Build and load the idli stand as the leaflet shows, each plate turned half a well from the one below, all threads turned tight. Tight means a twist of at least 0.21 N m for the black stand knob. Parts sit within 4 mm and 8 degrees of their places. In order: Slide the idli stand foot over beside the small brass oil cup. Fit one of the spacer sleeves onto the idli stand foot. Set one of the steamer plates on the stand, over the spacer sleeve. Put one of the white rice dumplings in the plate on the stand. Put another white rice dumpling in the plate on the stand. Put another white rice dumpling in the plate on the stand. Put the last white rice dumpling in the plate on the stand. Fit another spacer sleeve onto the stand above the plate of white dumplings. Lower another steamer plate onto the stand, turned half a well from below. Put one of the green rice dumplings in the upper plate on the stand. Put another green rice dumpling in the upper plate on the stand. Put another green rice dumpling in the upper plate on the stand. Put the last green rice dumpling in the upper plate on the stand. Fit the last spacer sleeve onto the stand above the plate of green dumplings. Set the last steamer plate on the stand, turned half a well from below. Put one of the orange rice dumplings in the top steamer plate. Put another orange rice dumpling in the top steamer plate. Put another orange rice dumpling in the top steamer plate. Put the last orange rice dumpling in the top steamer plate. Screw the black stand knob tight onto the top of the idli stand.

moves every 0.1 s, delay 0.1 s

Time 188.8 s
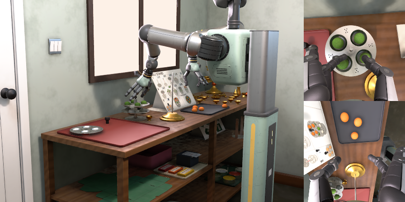C510 R571587891500600500583500444069t500456645i523601631m500543647r477601631e642495884 L484600841467589531567499574038t500529645i523406637m500473646r477407637e500504752

L518514510495483493500r500489491
L511515504498490496500i500496497r500492493
L505513500499495498500i500496497r500494495
L501509498i500496496r500498498
L498504497
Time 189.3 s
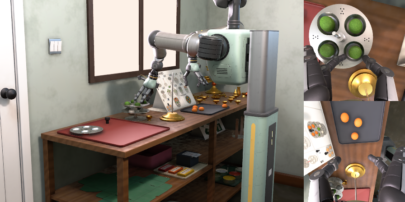C510 R571587891500600500583500444069t500456645i523601631m500543647r477601631e641494884 L493608846470594515545500589039t500530645i523401632m500473646r477398630e511512766

L498501496i500496496
L497500496i500496496
L497499496i500496496
L498499496
hold
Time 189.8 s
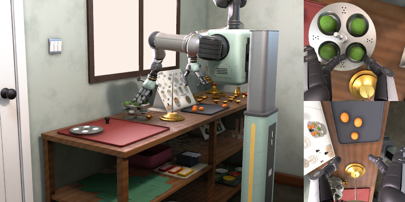C510 R571587891500600500583500444069t500456645i523601631m500543647r477601631e641495884 L491609845470594515545500589040t500530645i523401633m500473646r477398629e510513765

L502496500
L504492501i500496496
L504483501
L502477500
L501483499i500496496
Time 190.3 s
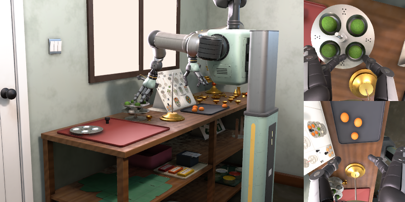C510 R571587891500600500583500444069t500456645i523601631m500543647r477601631e642495884 L492606845470594515545500589040t500530645i523402633m500473646r477398629e510511765

hold
L500499498
hold
Li500494494
hold
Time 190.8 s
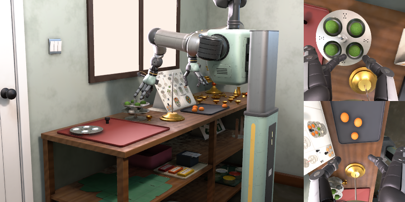C510 R571587891500600500583500444069t500456645i523601631m500543647r477601631e641495884 L492601845470594515545500589040t500530645i523401633m500473646r477398629e510508765

Li500496496
Li500496496
L499498497t500502500m500498500
L491497488500498500500t500505500i500496496m500494500
L481496477500496500500t500508500m500491500
L471495466500494499500t500511500m500489500
L465494459500493499500t500512500m500488500
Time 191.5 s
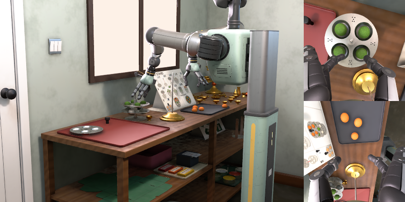C510 R571587891500600499583500444069t500456645i523601631m500543647r477601631e641495884 L487600839469594514542500591051t500535645i523402633m500466646r477398629e507507761

L462493455500493499500t500513500i500496496m500488500
L462493454500493498500t500513500m500488500
L462493455499492498500
L462494455499492499500
L463496455499492499500i500496496e488496469
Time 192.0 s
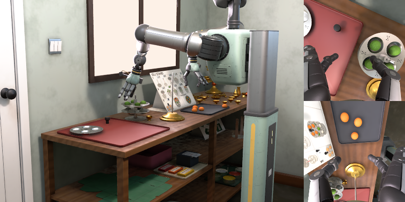C510 R571587891500600500583500444069t500456645i523601631m500543647r477601631e642495884 L466597815470595509528500596083t500551645i523402633m500450646r477398629e494504741

L461500454500492499500e489498470
L461505455500493498500
L462510456500493498500
L463515456500492499500i500496496
L464519458500492499500
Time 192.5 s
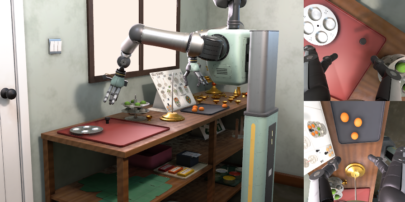C510 R571587891500600500583500444069t500456645i523601631m500543647r477601631e642495884 L445600792472596505515500599085t500552645i523402634m500450646r477398629e488504724

L464521458500492499500
L465522458500492499500
L464522459500492499500i500496496
L465522459500493499500
L466521460500493499500
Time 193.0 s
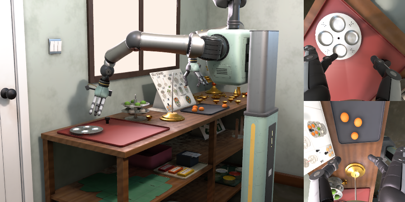C510 R571587891500600500583500444069t500456645i523601631m500543647r477601631e642495884 L425612769475597500500500600085t500552645i523403634m500449646r477398629e485512715

L468521462500493499500
L477521473500495500500i500496497
L487520483500497500500
L496512493
Li500496496
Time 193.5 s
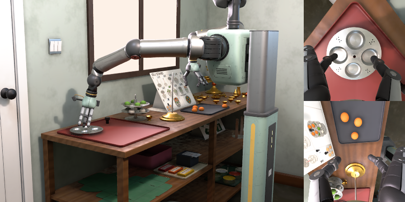C510 R571587891500600500583500444069t500456645i523601631m500543647r477601631e642495884 L413624754477597498491500600085t500552645i523401632m500449646r477398629e485523715

hold
L501498499i500496497
Li500498498
Li500496497
hold
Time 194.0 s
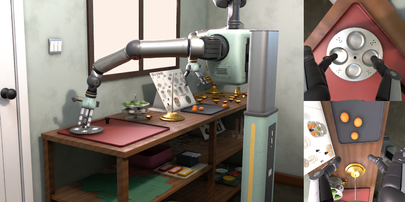C510 R571587891500600500583500444069t500456645i523601631m500543647r477601631e642495884 L413624755476597498491500600085t500552645i523397629m500449646r477398629e485523715

Li500499499
hold
Li500499499
L502499500
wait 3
L506507501
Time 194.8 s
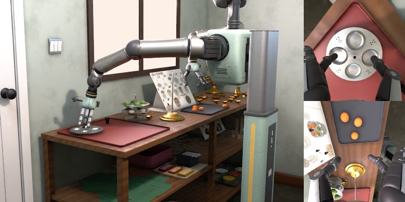C510 R571587891500600500583500444069t500456645i523601631m500543647r477601631e642495884 L413624755476597498491500600085t500552645i523399631m500449646r477398629e485523715

L510514502
L510517501
L508513500
L513507501
L519501502500499501500
